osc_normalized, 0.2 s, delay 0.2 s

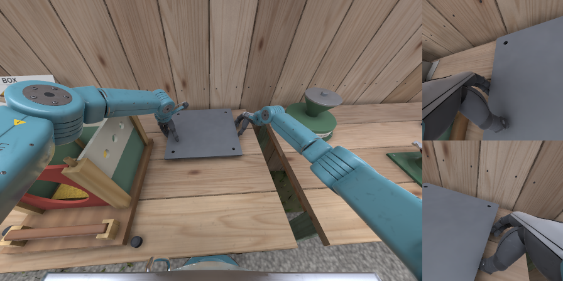R 682 -135 20, -2 46 -89, 100 -4 -5, 65, tips 12 7 124, 22 87 125, 6 87 125. L 616 188 32, -20 -23 -95, -66 -68 30, 69, tips 15 -6 124, 22 -93 125, 7 -88 125. Base. Head 0 48. Camera 139 0 534, 67 0 -74, 0 -100 0

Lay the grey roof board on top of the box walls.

[0.002, -0.001, 0.088, 0.000, 0.000, 0.000, -0.39, 0.006, 0.001, 0.003, 0.004, -0.002, 0.006, 0.000, 0.000, 0.000, -0.001, -0.002, 0.091, -0.012, 0.009, -0.003, -0.14, 0.000, 0.000, 0.000, 0.001, 0.016, -0.001, 0.000, 0.000, 0.000, 0.000, 0.000, 0.000, 0.000, 0.000]
